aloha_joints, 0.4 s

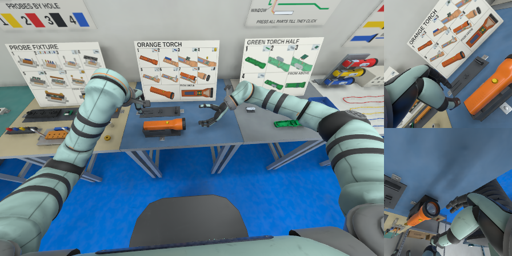R joints 64 53 -65 83 -67 74 -77, 498 -73 914, 0 100 0, -42 0 -91, 64, tips 12 1 104, 18 78 105, 3 78 105. L joints 45 32 -20 122 80 -140 97, 495 162 969, 0 0 -100, -100 0 0, 15, tips 13 -20 104, 13 -58 106, 6 -37 62. Torso joints 236. Base. Head -4 48. Camera 140 -6 1349, 56 -4 -83, -7 -100 1
[0.787, 0.555, -0.346, 2.125, 1.403, -2.447, 1.701, 0.18, 0.013, -0.020, 0.104, 0.013, -0.058, 0.106, 0.006, -0.037, 0.062, 1.110, 0.922, -1.133, 1.446, -1.163, 1.297, -1.349, 0.80, 0.012, 0.001, 0.104, 0.018, 0.078, 0.105, 0.003, 0.078, 0.105, 0.236, 0.000, 0.000, 0.000, -0.066, 0.844]

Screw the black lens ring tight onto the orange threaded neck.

done
